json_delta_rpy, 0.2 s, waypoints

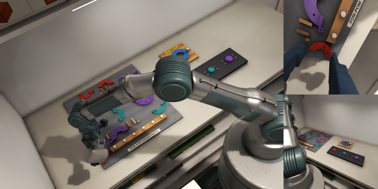R 418 513 46, -22 -1 -98, -97 -4 22, 64. Base. Camera -142 602 1074, 54 -30 -78, -60 -79 -11

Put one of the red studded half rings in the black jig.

{"arm": {"position": {"x": 1.0, "y": -1.4, "z": -15.2}}, "base": {"forward": 0.7, "left": -0.1, "turn_left": 0.0}}
